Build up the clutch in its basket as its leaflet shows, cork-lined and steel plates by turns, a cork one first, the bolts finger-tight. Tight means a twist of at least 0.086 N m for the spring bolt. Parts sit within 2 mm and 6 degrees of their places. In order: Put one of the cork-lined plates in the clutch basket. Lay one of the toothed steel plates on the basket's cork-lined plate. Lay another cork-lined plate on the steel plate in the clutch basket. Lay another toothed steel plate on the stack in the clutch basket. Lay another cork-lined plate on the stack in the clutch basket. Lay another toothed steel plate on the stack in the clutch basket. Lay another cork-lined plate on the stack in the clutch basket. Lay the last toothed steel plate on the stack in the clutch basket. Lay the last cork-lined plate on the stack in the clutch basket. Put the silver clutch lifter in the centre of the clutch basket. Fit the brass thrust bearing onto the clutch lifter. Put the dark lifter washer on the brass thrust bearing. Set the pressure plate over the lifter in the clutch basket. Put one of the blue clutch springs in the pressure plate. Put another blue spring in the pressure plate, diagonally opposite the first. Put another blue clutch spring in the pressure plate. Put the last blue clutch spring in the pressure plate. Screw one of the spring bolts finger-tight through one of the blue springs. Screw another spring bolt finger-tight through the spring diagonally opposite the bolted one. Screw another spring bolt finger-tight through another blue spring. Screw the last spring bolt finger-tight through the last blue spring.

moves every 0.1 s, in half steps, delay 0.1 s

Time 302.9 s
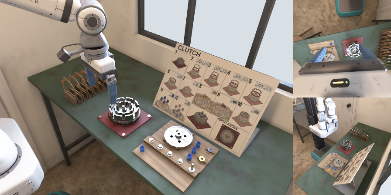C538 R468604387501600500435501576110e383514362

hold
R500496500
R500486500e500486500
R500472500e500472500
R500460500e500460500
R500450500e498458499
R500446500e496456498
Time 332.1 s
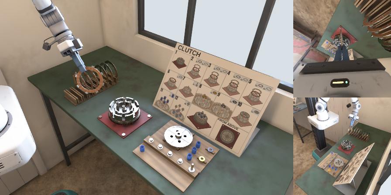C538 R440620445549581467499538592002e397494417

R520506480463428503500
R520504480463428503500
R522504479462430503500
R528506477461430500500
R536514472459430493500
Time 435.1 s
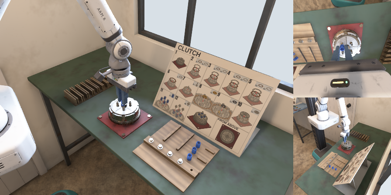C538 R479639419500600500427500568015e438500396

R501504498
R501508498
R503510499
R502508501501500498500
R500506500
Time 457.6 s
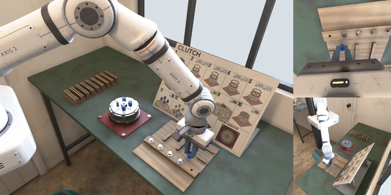C538 R540657372501600500427501568014e473535368

R453450536
R432462553
R418468566
R412468570
R409466571
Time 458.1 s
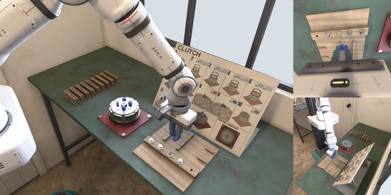C538 R525647384501600499427501568014e464520374

R409466571
R409466571
R409468571
R409470571
R409474571501500503500
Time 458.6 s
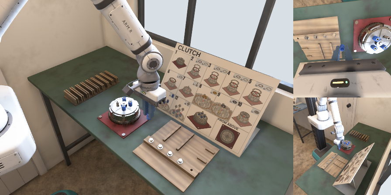C538 R502638402501600500427501568014e450506384

R409484571
R409494571
R413506568
R421514563
R442518546
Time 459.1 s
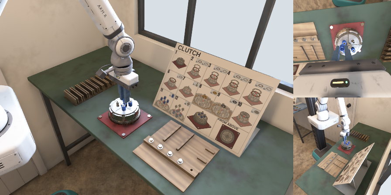C538 R479637420500600500427501568014e437499394

R463516529
R484510512
hold
R500500500
hold
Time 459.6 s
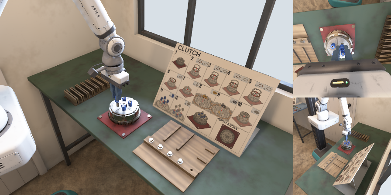C538 R472639426500600500427500568014e434500400

hold
R500504500
R501506503501500498500
R501508503
R500508500
R498508499
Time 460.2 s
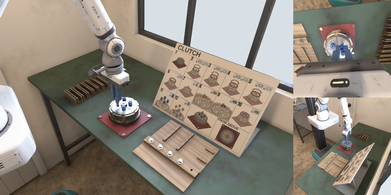C538 R473640426501600501427500568014e435500400

hold
hold
R498504499
R498500499
R498496499
R498492499
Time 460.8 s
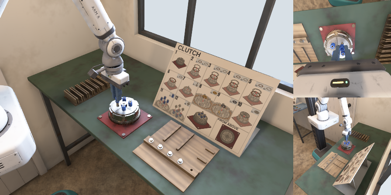C538 R473640426501600501427500568014e435500400

hold
R500496500
hold
hold
R500504500
R500508500
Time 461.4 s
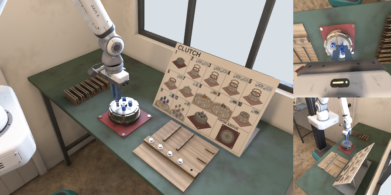C538 R473639426501600501427500568014e434499399

R500510500
R500510500
hold
hold
hold
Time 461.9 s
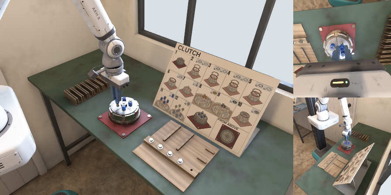C538 R473641426501600501427500568014e435501400

R501504498
R501510498
R500518500
R500520500
R500516500
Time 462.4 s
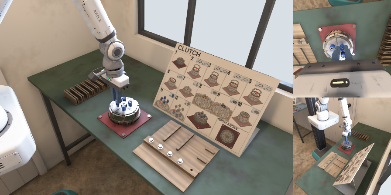C538 R473644426501600501427500568014e437502401

R500512500500500500510
R500506500500500500507
hold
hold
hold
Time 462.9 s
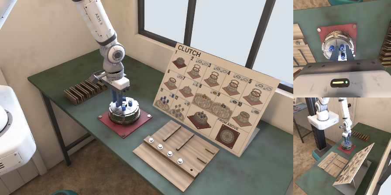C538 R473646426501600501427500568021e438504402

hold
R502484496500498500500
R506472492500494500500
R523470473500476500500
R544482452500456500500
R569496430500436500500
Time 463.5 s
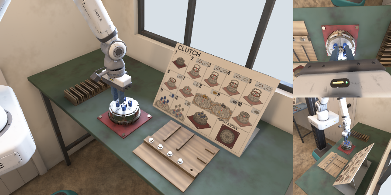C538 R476641422501600500420500560021e437501399

R580506415500424500500
R586516405500416500500
R589526404500416500500
R586548407500424500500
R577564416498438499500
